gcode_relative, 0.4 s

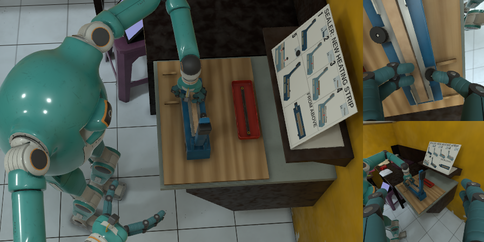R 412 -277 546, 24 93 -30, 97 -26 -4, 126, tips 0 -75 146, 12 74 147, -12 74 147. L 367 297 108, 0 0 -100, -99 -13 0, 27, tips 0 22 129, 12 -22 131, -12 -22 131. Base. Camera 634 -633 1816, -14 43 -89, 94 34 2

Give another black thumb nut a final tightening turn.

T2 G91 G1 X29.0 Y-17.1 Z2.6 A0.0 B0.3 C36.3 S27.4
